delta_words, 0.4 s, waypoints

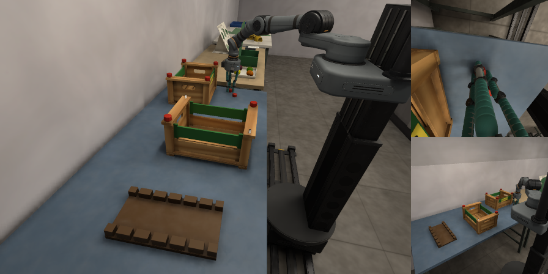R 185 563 1407, 0 100 -1, 80 0 59, 28. Base. Camera 1361, 2 56 83, 100 -3 0

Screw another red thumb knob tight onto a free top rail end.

R left 10 up 122 near 18 ccw 18 close 27
